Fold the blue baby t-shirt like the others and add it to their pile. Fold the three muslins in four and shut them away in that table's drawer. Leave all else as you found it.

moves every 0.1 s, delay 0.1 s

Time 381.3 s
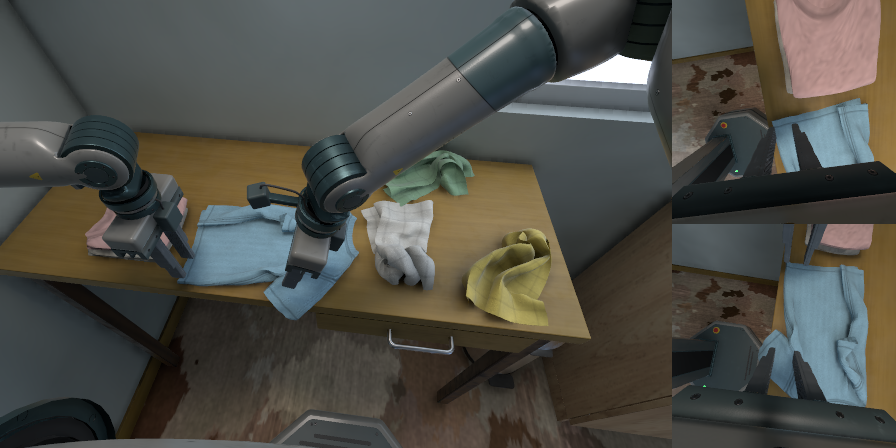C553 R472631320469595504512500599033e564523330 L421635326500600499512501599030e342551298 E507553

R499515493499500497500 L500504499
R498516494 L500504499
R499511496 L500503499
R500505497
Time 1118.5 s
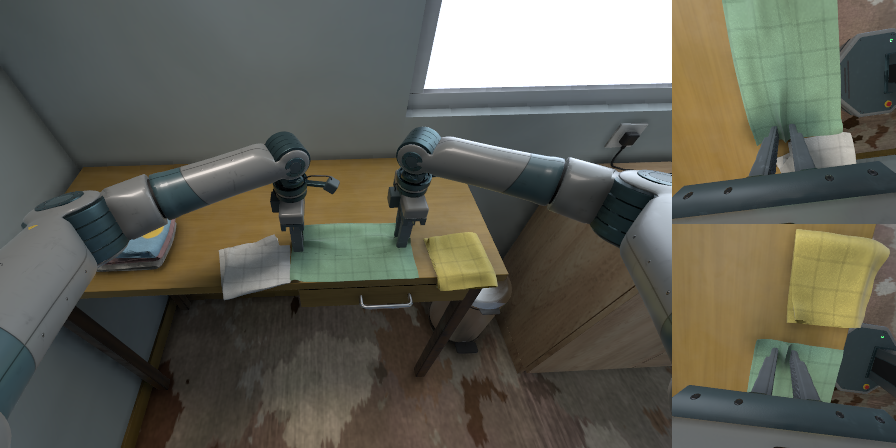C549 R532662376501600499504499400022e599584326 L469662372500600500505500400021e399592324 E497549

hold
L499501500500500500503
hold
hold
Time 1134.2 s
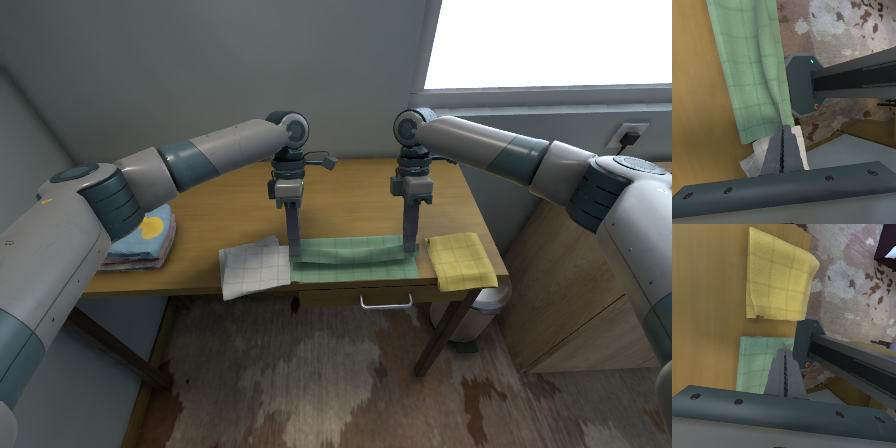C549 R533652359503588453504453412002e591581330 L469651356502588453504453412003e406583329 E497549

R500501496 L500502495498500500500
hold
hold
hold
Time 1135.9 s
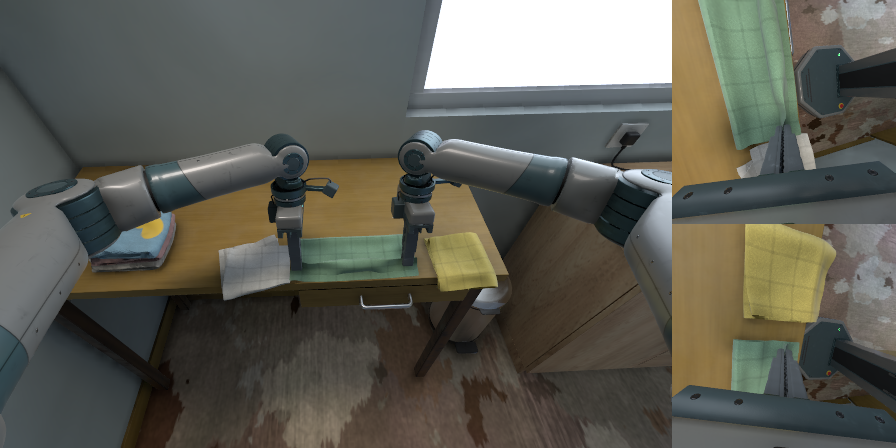C549 R533660357502597476504475403002e600583325 L469660354501597475505475403003e397587325 E497549

R500502499511500500500 L499501499512500501500
R499502499512500501500 L499501500512500501500
R499502499511500501500 L500503499511500500500
R499502499511500501500 L500503499510500500500
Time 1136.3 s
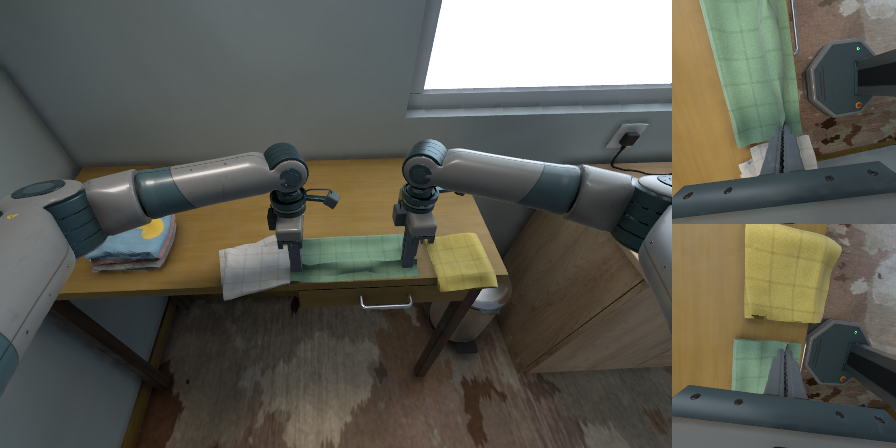C549 R533662357501599489505489401002e605583323 L469661354500599489505489401003e394586324 E497549

R499502499509500500500 L500503499509500500500
R499502499507500500500e504499498 L500502499507500500500
L500501499505500500500
hold
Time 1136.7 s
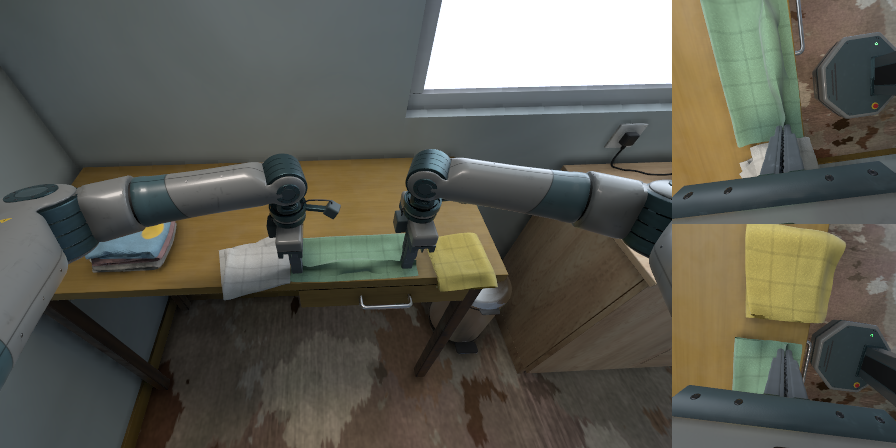C549 R533662358501600499505499400002e608584321 L469662355500600499505499400003e391587323 E497549

hold
hold
R500502499500500500510 L499500499500500500510
L499501499
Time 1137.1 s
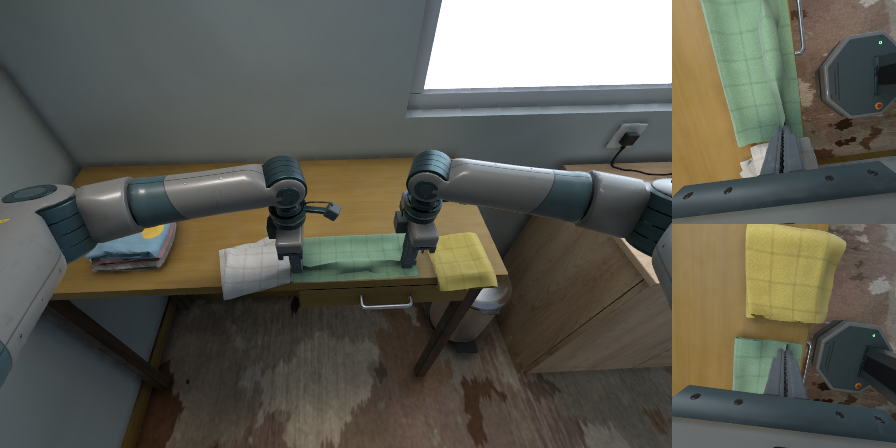C549 R533662358501600500505500400002e608583321 L469662355500600500505500400003e391587323 E497549

hold
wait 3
R500502499500500500507 L499501499499500500507
hold
hold
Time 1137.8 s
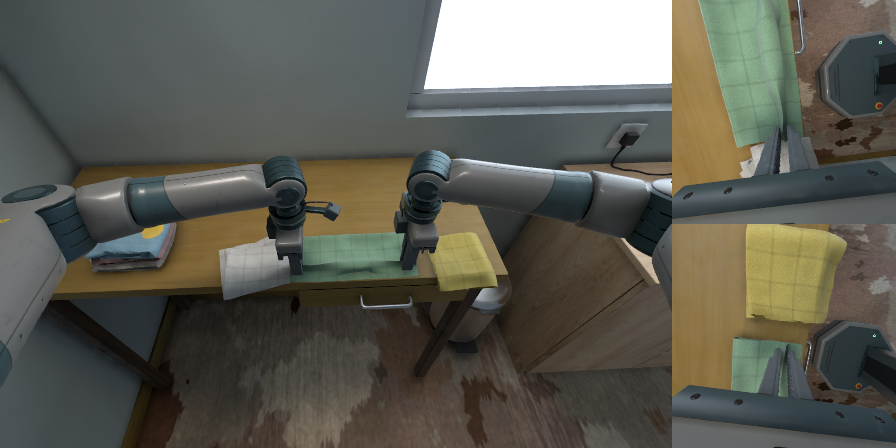C549 R533662358500600500505500400018e608583321 L469662355500600500505500400012e391587323 E497549

R500502499 L500501499
R500502499500500500509 L500501499500500500508
hold
R500502500500500500508 L499501500500500500508
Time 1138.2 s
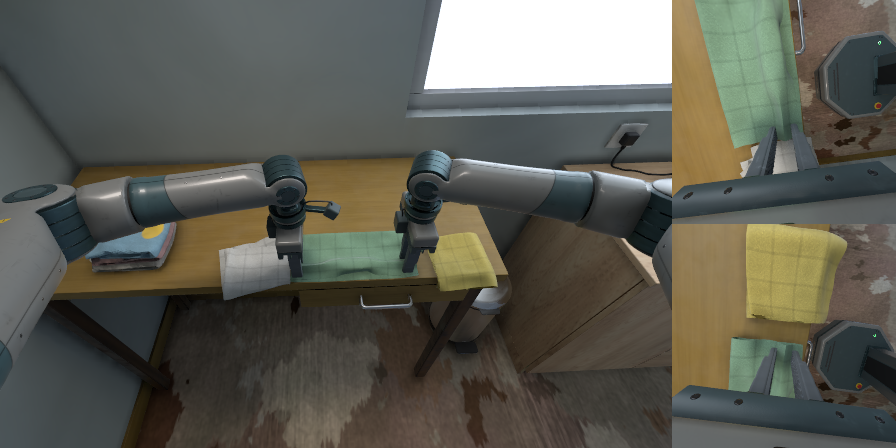C549 R533662358500600500504500400027e608583321 L469662355500600500505500400027e391587323 E497549

hold
R500502500500500500507 L499501500500500500507
L499501501
R500502500
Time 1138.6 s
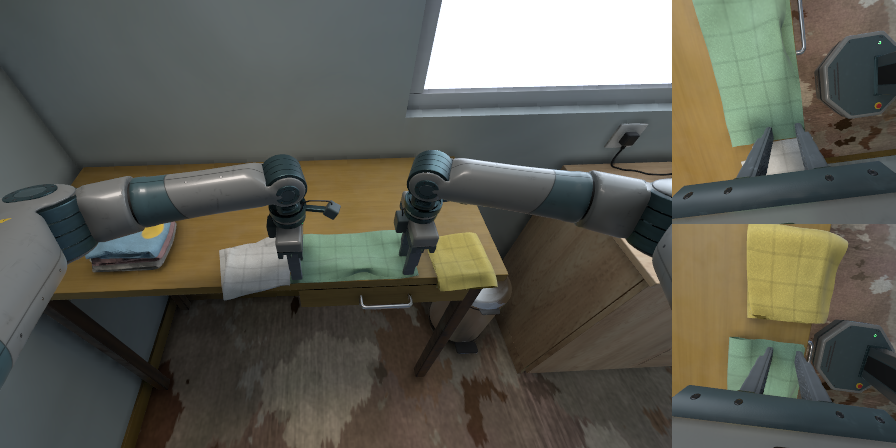C549 R533662358500600500504500400041e608583321 L469662355500600500505500400041e391587323 E497549

hold
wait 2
R500502498 L500501499
R500502496 L500501498
R501502494 L500501496
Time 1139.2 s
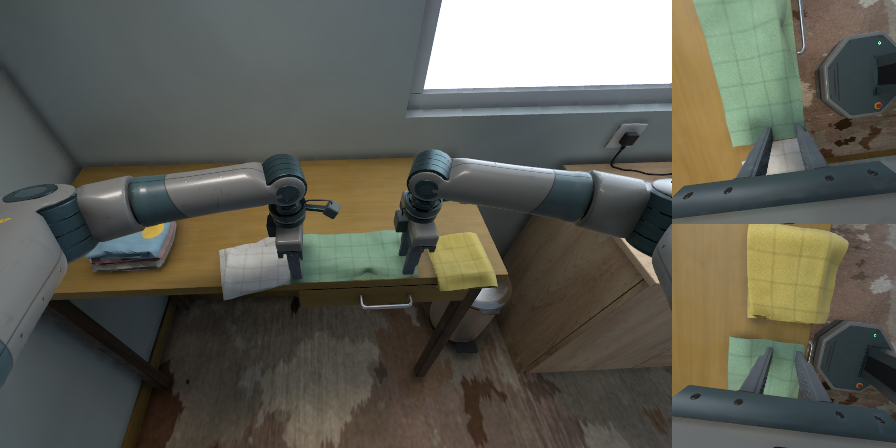C549 R533662359500600500504500400041e608583321 L469662355500600500505500400041e391587323 E497549

R501502492 L500501495
R501502491 L500501493
R501502490 L499501493
R501502490 L499501493
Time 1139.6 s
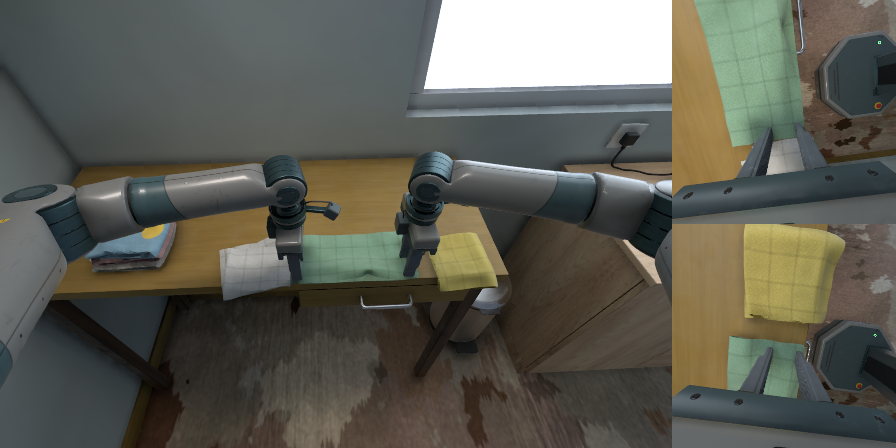C549 R533662357500600501504501400041e609583320 L469662354500600500505500400041e391587323 E497549

R501502490 L499501493
R501502491
R501502493 L499501495
R501502495
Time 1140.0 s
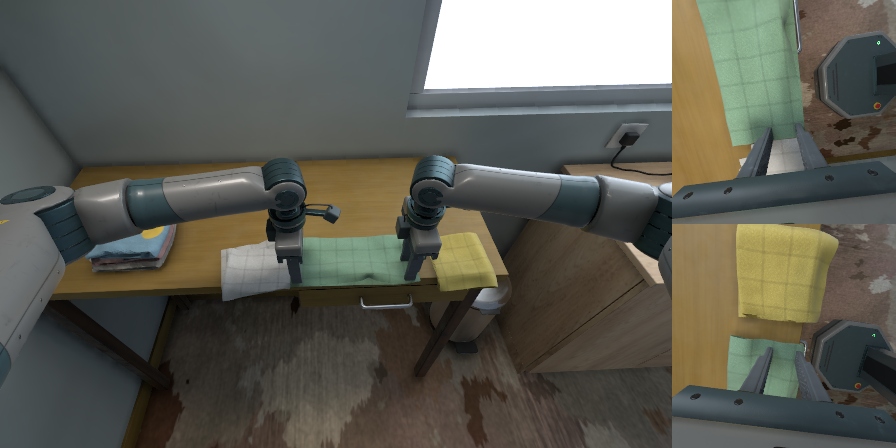C549 R533662354500600501504501400041e610583320 L469662353500600500505500400041e390588323 E497549

hold
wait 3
R500500498 L499498499
R500497498500500499500 L499495499
R500494498501500499500 L499492499
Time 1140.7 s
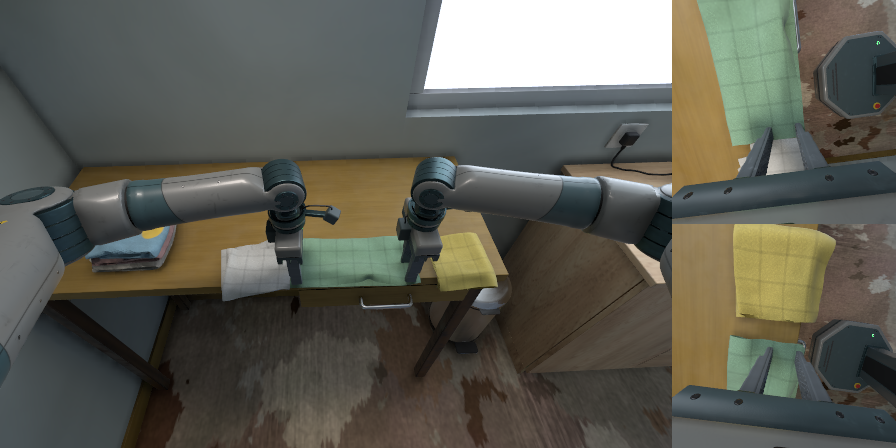C549 R533662354500600501504501400041e611584319 L469662352500600500505500400041e390588322 E497549

R500491499502500500500 L499488499
R500488499503500500500 L500486500
R500487499503500500500 L500485501
R499488499503500500500 L500485502
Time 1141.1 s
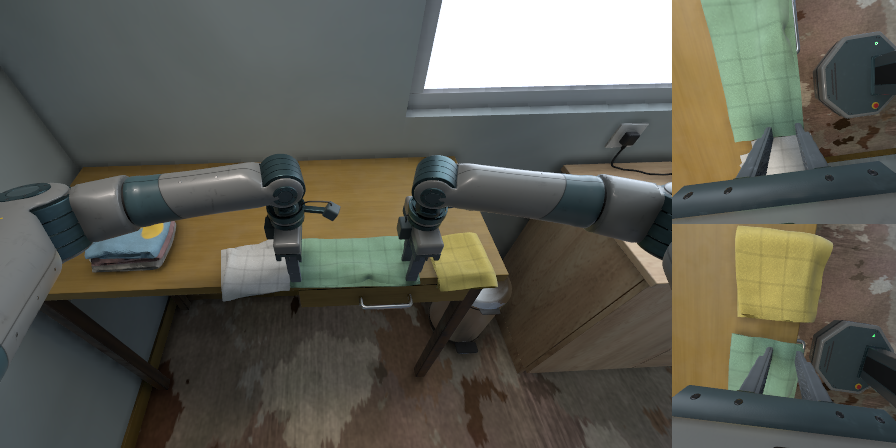C549 R534660353500600502504502400041e611582319 L469659352500600500505500400041e389586323 E497549

R499489499504500500500 L499486502501499500500
R500490499508500500500 L500487504500496500500
R500491497513499500500 L502488505500493500500
R501493494516500501500 L505489508500491500500
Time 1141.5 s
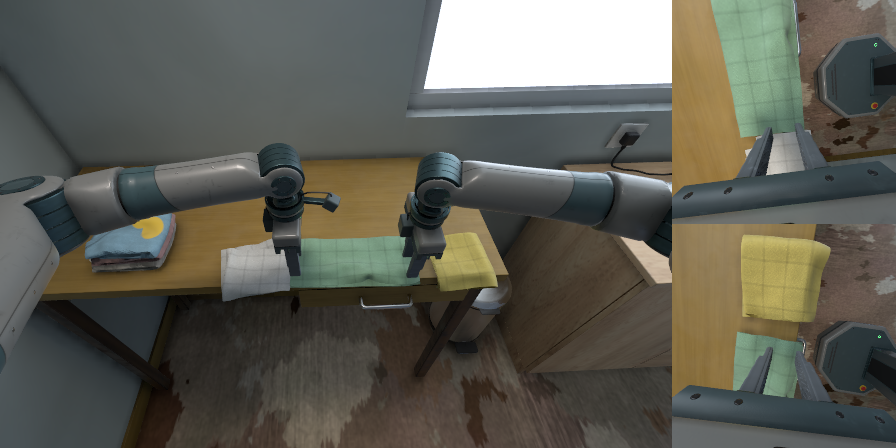C549 R533656353500600508504508400041e613581319 L469654353500600500506500400041e389584323 E497549

R502494491517500501500 L508490510500489500503
R502494489518500501500 L511490513500489500500
R502495488518500501500 L514491514500489500500
R501496487518500501500 L515493515500489500500
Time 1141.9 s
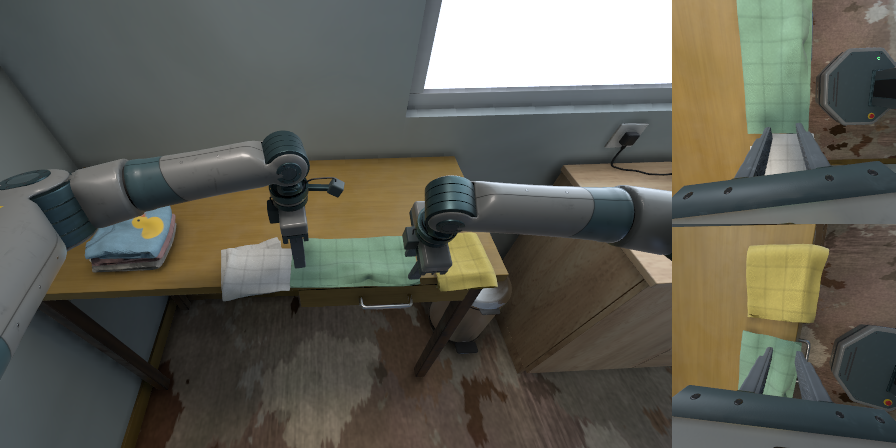C549 R534654351500596527504527404041e617582315 L471651357500600500518500402044e392582325 E497549

R501496487518500501500 L516494515501488500500
R501496488518500501500 L518495515501488500500e522495509
R501497489518499501500 L518495513501488500500
R501498490517499501500 L519497512500486500500
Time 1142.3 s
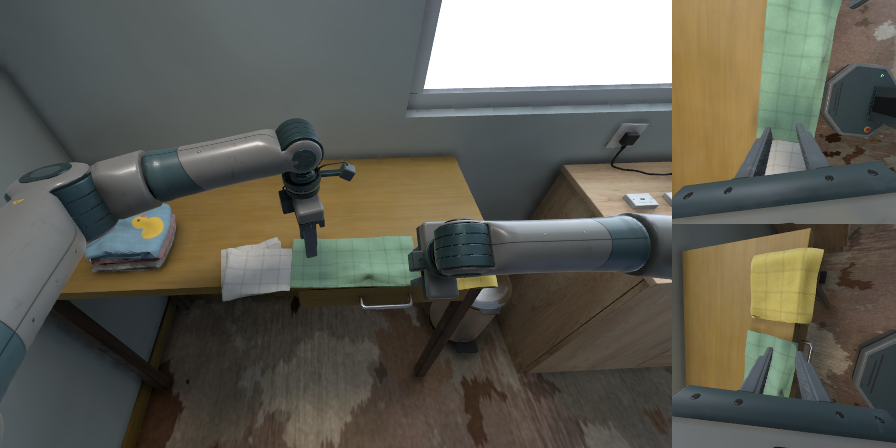C549 R535653347499588547504547412041e620587310 L477649362500600500531500405044e399581328 E497549

R501500491516500501500 L520498510500483500500
R501500492514500501500e500516489 L521499510500479500500
R501501493514500500500e500515491 L523499509501477500500
R500502494513500500500 L525499509501476500500
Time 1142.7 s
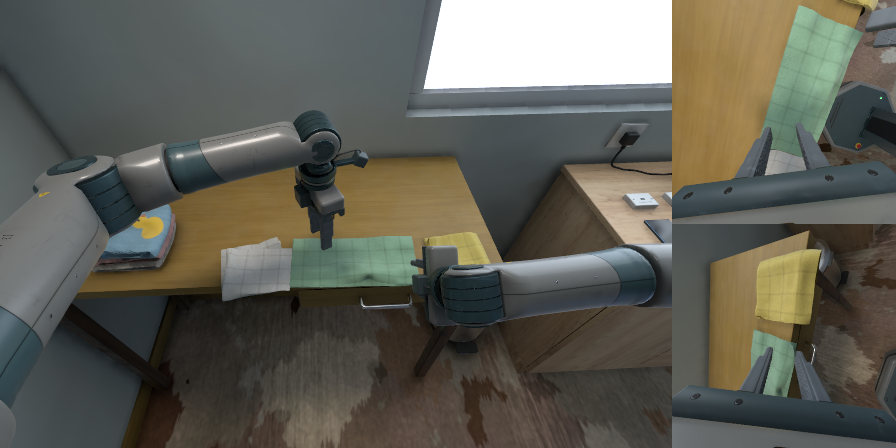C549 R535653344497578563504563422041e621594305 L484648366500600500549500413044e407581331 E497549

R500503494513500500500 L527499508501477500500
R500504494513500501500 L529499508501477500500
R501505494513500501500 L530499508501476500500
R501505495513500501500 L530499508501476499500
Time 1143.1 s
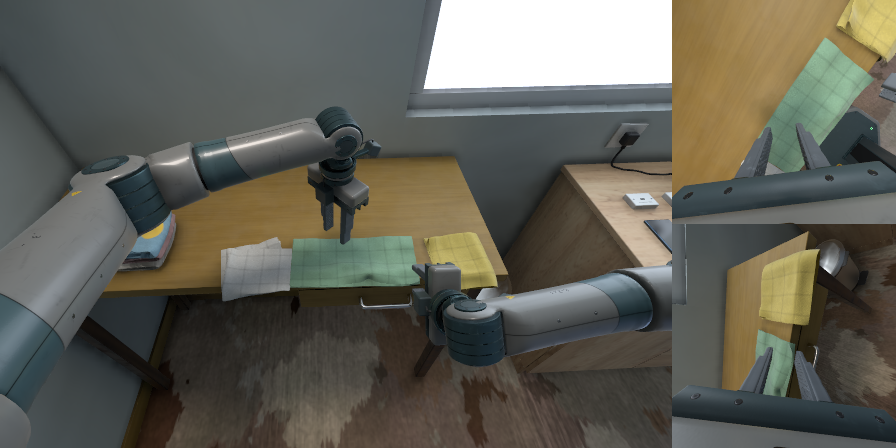C549 R536654343497567574504574433041e621599302 L493648370499600500571500430044e417582332 E497549

R500505496513500500500 L530499507500476499500
R499505496513500500500 L529499506500476499500
R499505496513500500500 L529500505501477500500
R500506497512500501500 L528500504501479500500
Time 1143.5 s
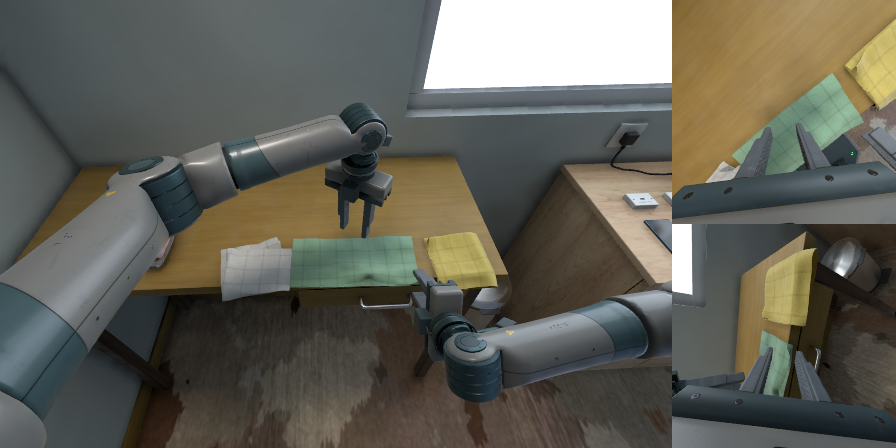C549 R536656342497555583503584445041e621606297 L504648373500600500588500453044e429583333 E497549

R500506498510500501500 L528501502501481500500
R500506499508499500500 L526503502501483500500
R499506499507499500500 L525505502501485500500
R499506500506500500500 L524508502500486499500
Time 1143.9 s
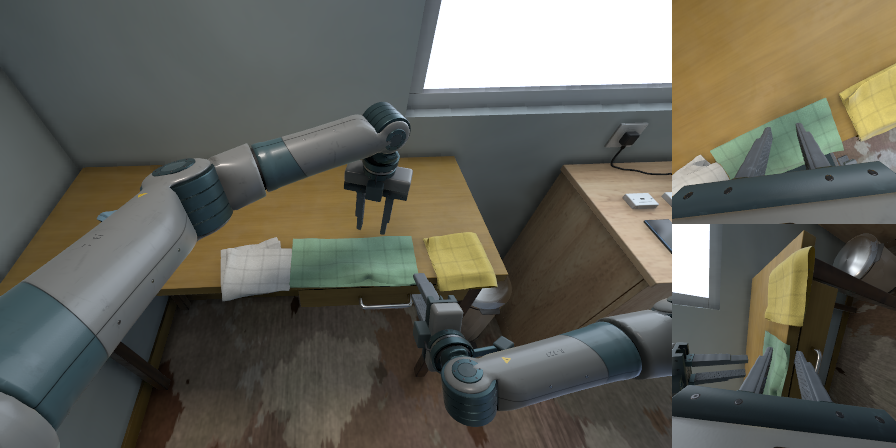C549 R536658341496544590502590456041e620610293 L514649374499600500597501476044e440584332 E497549

R499506500505500500500e497505499 L524509502500487499500
R499506500505500500500e497504500 L522510502501488499500
R500506500504500500500 L519510501501489500500
R500505500504500500500 L516509500501491500500
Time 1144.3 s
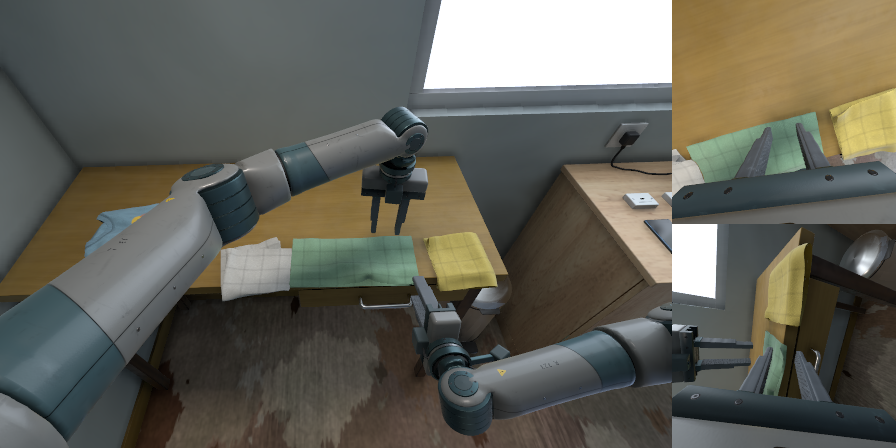C549 R536661341496538592502592462041e619613292 L522652375500600500600500492044e449585331 E497549

R499504500503500500500 L514508499501492500500
R499504500503500500500 L511507500501493500500
L509505500500495500500
L505503500500497500500
